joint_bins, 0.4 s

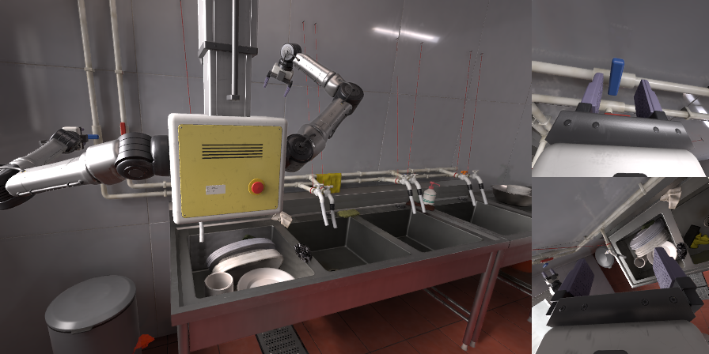R joints 145 55 -101 91 -68 94 65, 474 -334 1001, 49 17 -85, -34 -87 -36, 94. L joints 40 68 -26 95 -147 22 129, 644 529 754, 100 0 0, 0 0 100, 50. Torso joints 460. Base. Camera -720 148 900, 91 -34 -25, -34 -94 4

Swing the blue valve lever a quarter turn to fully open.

128 128 128 128 128 128 128 255 159 109 103 98 140 123 105 114 128 128 128 128
